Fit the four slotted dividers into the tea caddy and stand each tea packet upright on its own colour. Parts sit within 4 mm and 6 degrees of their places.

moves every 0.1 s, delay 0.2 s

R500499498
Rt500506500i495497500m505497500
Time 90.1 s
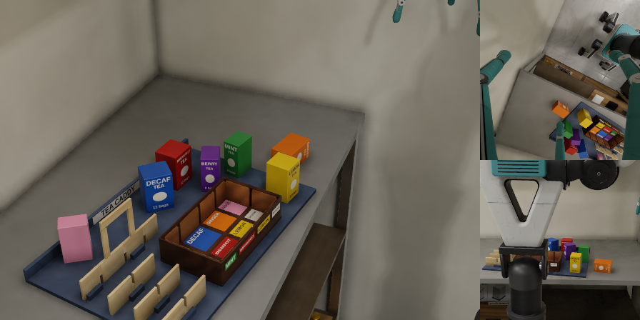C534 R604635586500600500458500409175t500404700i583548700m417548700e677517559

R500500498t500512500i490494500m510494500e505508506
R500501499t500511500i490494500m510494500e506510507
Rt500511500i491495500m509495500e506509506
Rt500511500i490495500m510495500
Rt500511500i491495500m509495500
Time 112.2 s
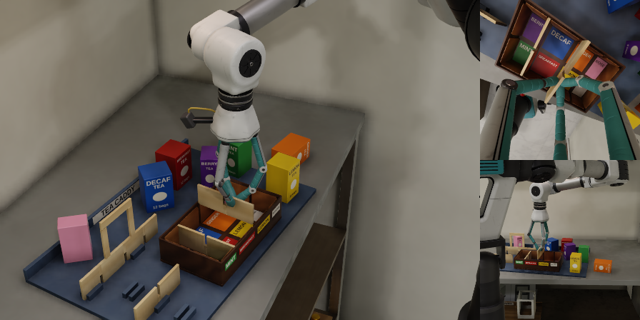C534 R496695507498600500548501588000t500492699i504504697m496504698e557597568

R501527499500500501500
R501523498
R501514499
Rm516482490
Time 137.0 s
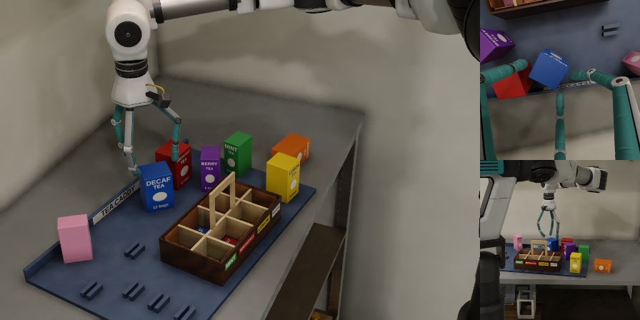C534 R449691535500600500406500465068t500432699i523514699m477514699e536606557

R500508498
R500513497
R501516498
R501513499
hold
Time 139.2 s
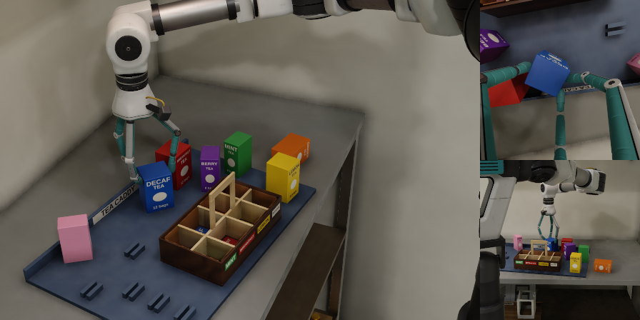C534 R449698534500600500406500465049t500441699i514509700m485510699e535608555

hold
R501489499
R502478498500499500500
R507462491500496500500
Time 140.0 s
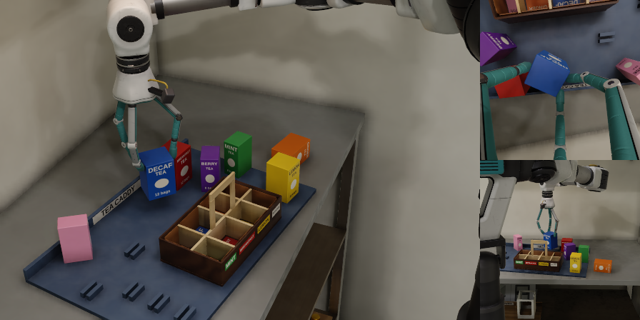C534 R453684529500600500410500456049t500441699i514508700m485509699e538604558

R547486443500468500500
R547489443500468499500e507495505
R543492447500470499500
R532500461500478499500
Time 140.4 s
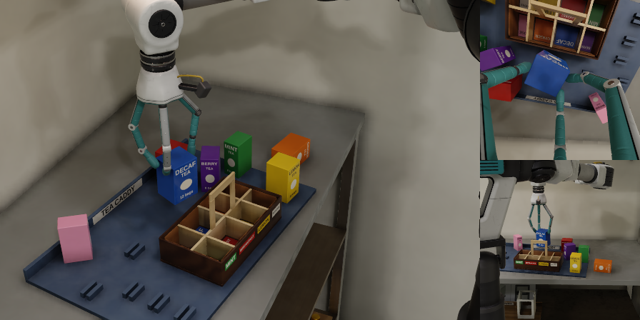C534 R468678511499600500432500427049t500441699i514508700m485509699e542601561

R520508475499486499500
R510509489
hold
R502501499
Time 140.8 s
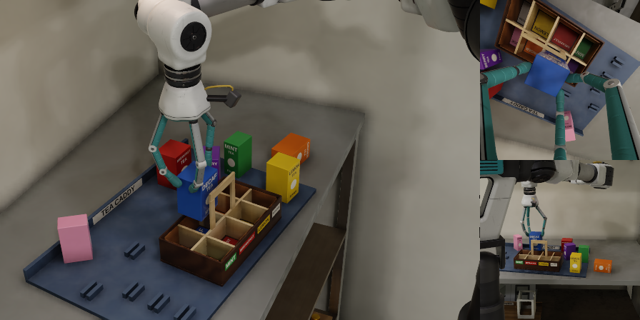C534 R476680501500600500449500414049t500441699i514508700m485509699e541602561

R501499499
hold
hold
R501504499499502499500
R502509500498504499500
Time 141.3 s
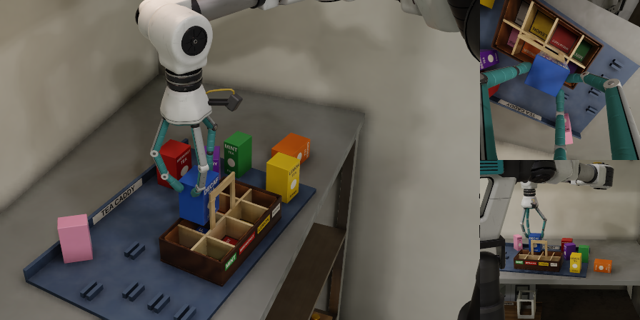C534 R476680501500600499449500414049t500441699i514508700m485509699e541602561

R502514500
R502517500
R501522499
R501526498
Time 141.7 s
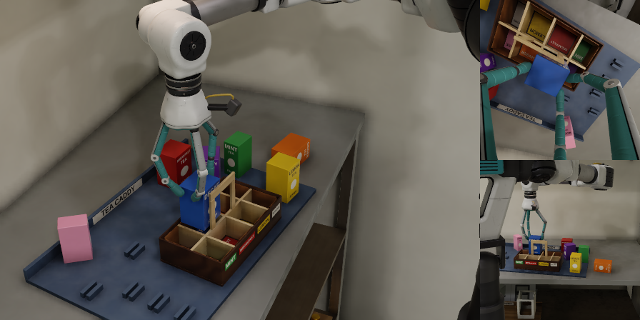C534 R477685501501600498446499416049t500441699i514508700m485509699e542603561

R501527497
R501523498
R501514498
hold
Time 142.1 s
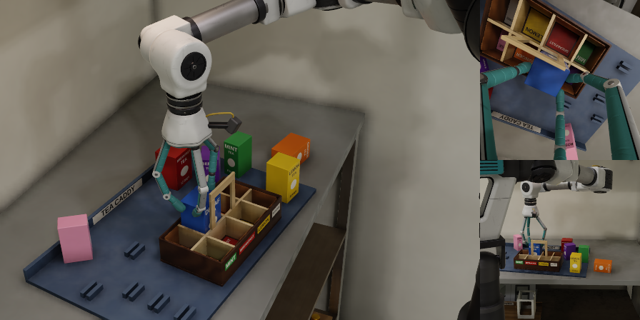C534 R477694500502600498446499416049t500441699i514508700m485509699e541606560

hold
hold
Rt500493500i503502500m497502500
Ri502501499
Rt500493499i502501499m498501499
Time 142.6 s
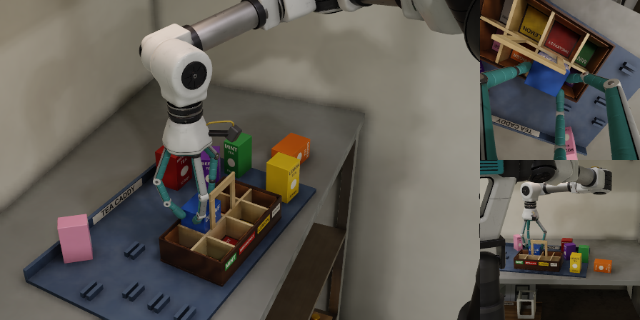C534 R477696500501600497446499416050t500441699i514509700m485509699e541607560

Rt500495500i504502500m497502500
Rt500498500m496502500
Ri505502501m496502501
Rt500501500i504502500
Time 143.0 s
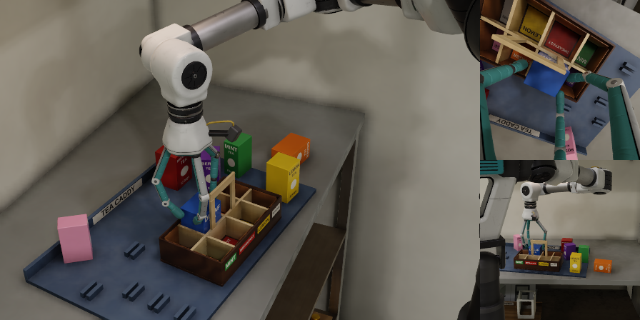C534 R477696500501600498446499416062t500431699i518511699m481511699e541607560

Rm498501500
hold
hold
hold
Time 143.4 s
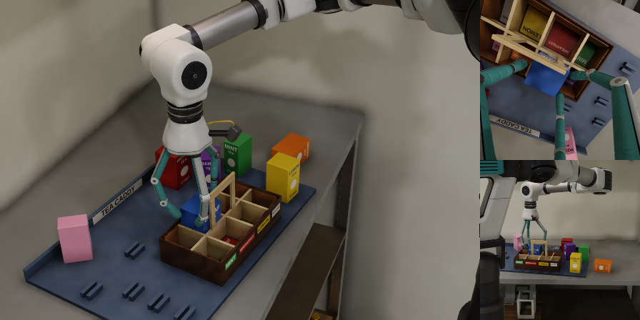C534 R477696500501600498446499416068t500432699i523513699m477514699e541607560

R501489499
R499479503
R494472518
R489474536500499500500
R483485555501498500500
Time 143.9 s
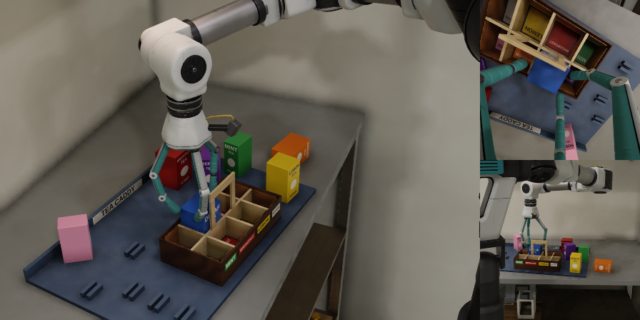C534 R476691502501600498446499416068t500432699i523513699m477514699e542605561

R479496566
R477504571501498501500
R477507572501498501500
R479507571501498501500
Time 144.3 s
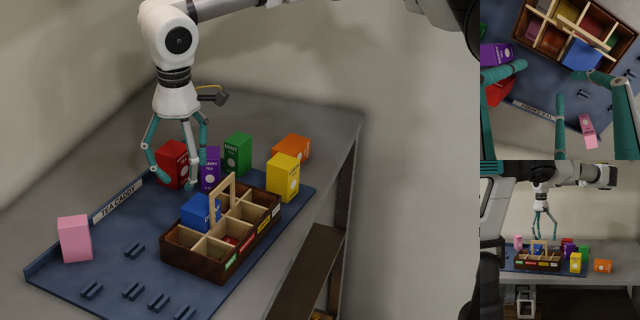C534 R468688526501600498448499414068t500432699i523513699m477514699e547602564

R480507567502498501500e499497500
R484505554
R489503538
R494501520
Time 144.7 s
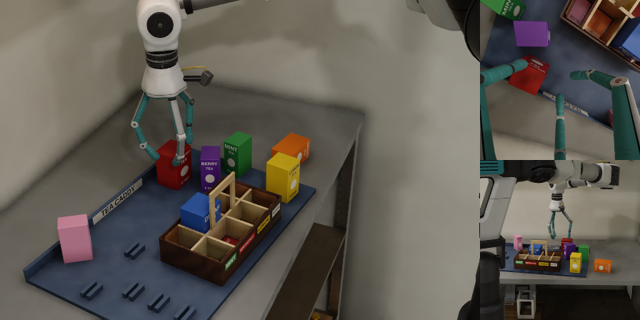C534 R462691546501600499450499413068t500432699i523513699m477514699e547601564

hold
R500498501
hold
hold
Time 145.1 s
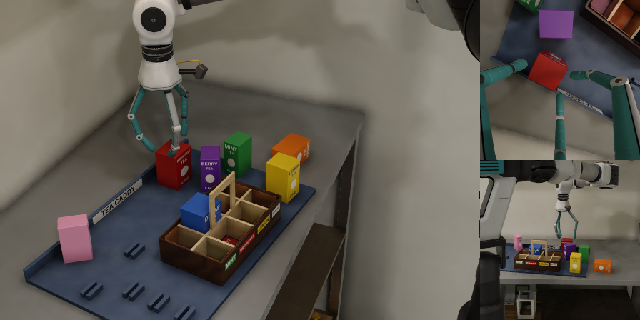C534 R460691551500600500450500413068t500432699i523513699m477514699e547601564

hold
R501505499
R501511499
R502516498
R502515498
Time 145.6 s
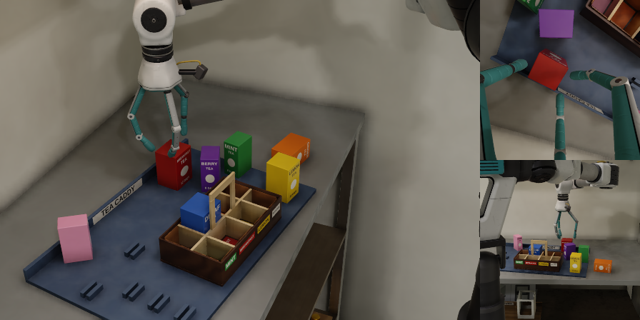C534 R460694551500600500450500413068t500432699i523513699m477514699e547601564

R501510498
R501504499
hold
hold
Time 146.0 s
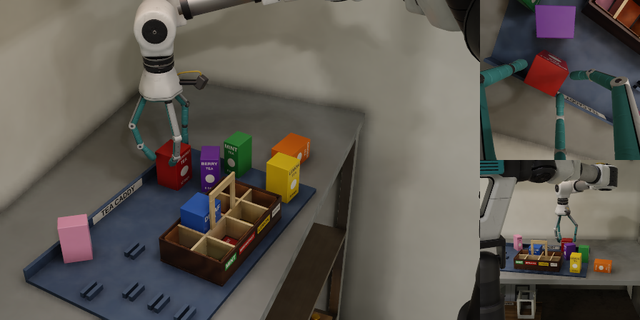C534 R460697551500600500450500413068t500432699i523513699m477514699e546603563

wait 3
Rt500507501i497499501m503498501
hold
Rt500507500i497498500m503498500
Rt500505500i496497500m504497500
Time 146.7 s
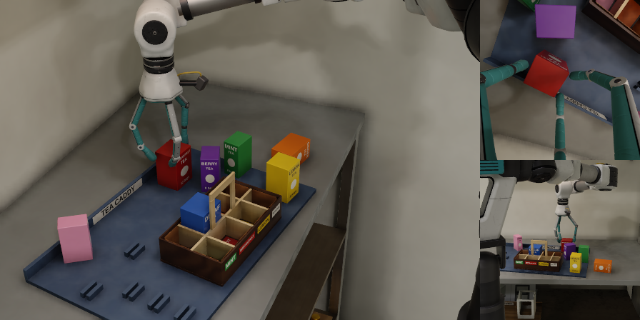C534 R460697551500600500450500413061t500438700i521512700m479512700e546603563

Rt500505500i496497500m504497500
Rt500505500i496498500m504497500
Rt500506500i495497499m506497499
Rt500507500i495496498m506496498
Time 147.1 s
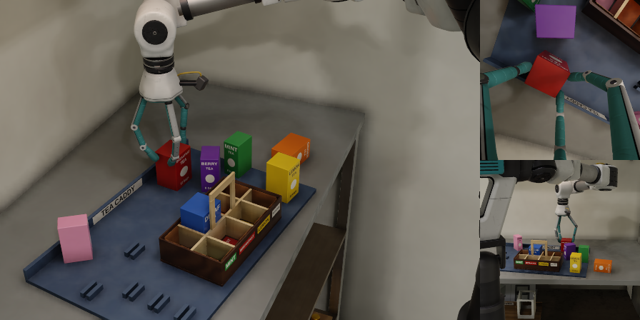C534 R460697551500600500450500413053t500441700i517510700m482511700e546603563

Rm504495498
Ri497495498m502495498
Ri498494499m501494499
hold
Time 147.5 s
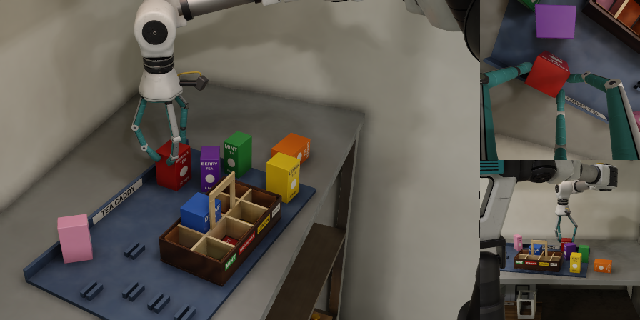C534 R460697551500600500450500413049t500442700i515510699m485510699e546603563

hold
R501489499
R501477499
R501456498
R502441496
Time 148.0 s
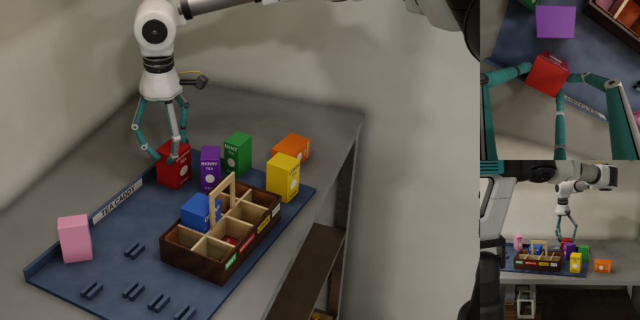C534 R460695551500600500450500413050t500442700i515509700m485509700e546602563

R506431489
R512430479
R520438465
R526448453
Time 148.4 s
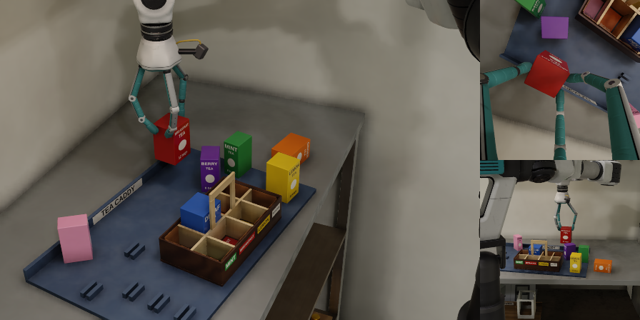C534 R461674548500600500450500413050t500442700i515509700m485509700e549596566

R531460443
R534466438
R535471435
R536472435
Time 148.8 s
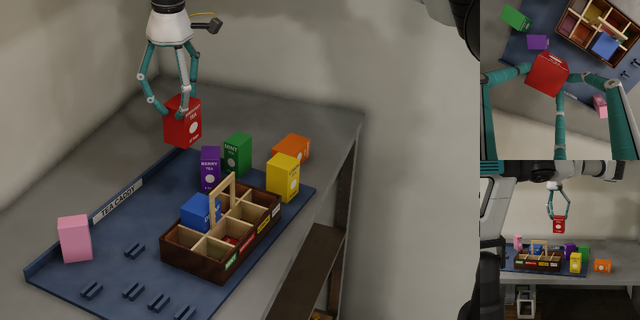C534 R470659531500600500450500413049t500442700i515509700m485509700e552592567

R535473435
R536476435e487499495
R535488436499501499500
R533504440
